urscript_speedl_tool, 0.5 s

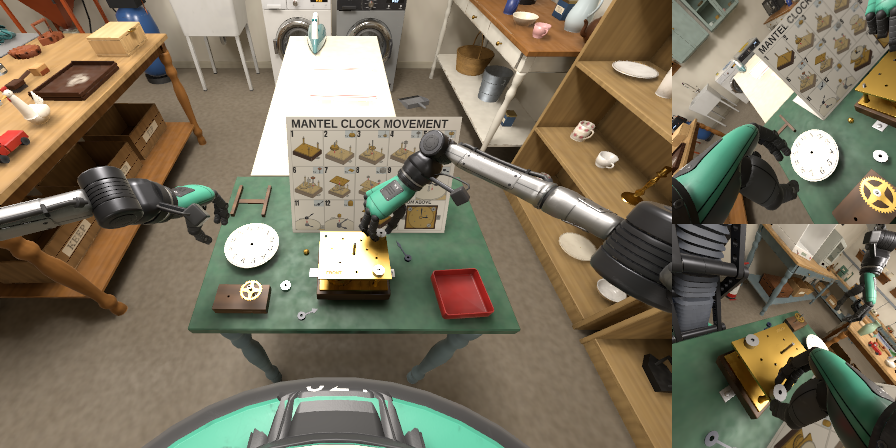R 103 520 387, -1 100 1, -92 -1 -39, 20, tips 16 27 124, 24 62 125, 6 62 125, -10 41 57, -22 41 52. L -251 459 350, -1 100 0, -25 0 -97, 36, tips 15 -21 124, 23 -72 125, 6 -72 125, -10 -40 66, -22 -40 60. Base. Head 0 52. Camera 1490, 0 79 62, 100 0 0

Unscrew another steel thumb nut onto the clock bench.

speedl(in_tool([0.002, 0.000, 0.001, 0.00, 0.01, 1.80]), a=5) # right
rq_move(176) # right
set_thumb([0.000, -0.010, 0.001]) # right
set_index([0.001, 0.012, 0.000]) # right
set_middle([0.000, 0.012, 0.000]) # right
set_ring([0.001, -0.003, 0.010]) # right
set_little([-0.002, -0.001, 0.006]) # right
speedl(in_tool([0.000, 0.000, 0.000, 0.00, 0.00, 0.00]), a=5) # left
rq_move(160) # left
set_thumb([0.000, 0.000, 0.000]) # left
set_index([0.000, 0.000, 0.000]) # left
set_middle([0.000, 0.000, 0.000]) # left
set_ring([0.000, 0.000, 0.000]) # left
set_little([0.000, 0.000, 0.000]) # left
set_base([0.000, 0.000, 0.000])
set_head([0.00, 0.00])
